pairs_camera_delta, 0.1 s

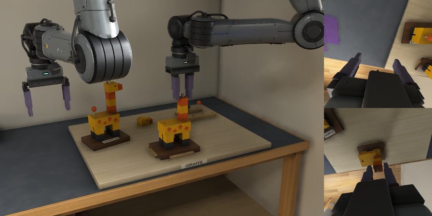R 65 -43 1097, 2 94 33, 91 -16 38, 34. L -329 0 1009, 2 95 33, 90 -16 41, 94. Base. Camera 522, -2 -95 -33

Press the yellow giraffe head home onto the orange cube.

R: position x=-5 y=-21 z=+2 rotation rx=-0.1 ry=-2.8 rz=-1.0 grip=+18 | L: position x=+0 y=+0 z=+0 | base forward=+0 left=+0 turn_left=+0.0
